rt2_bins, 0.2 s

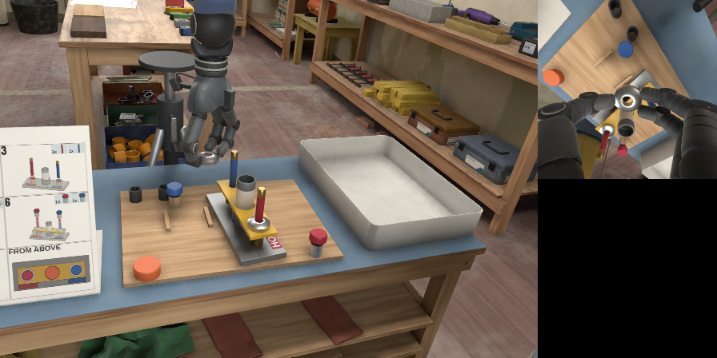R 822 21 153, 0 0 -100, 45 -90 0, 34, tips 0 -29 159, 15 27 160, -15 27 160. Camera 131 467 582, 65 -58 -50, -62 -78 9

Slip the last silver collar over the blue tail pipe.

0 125 102 143 128 127 117 222 128 128 128 128 128 128 128 128 128
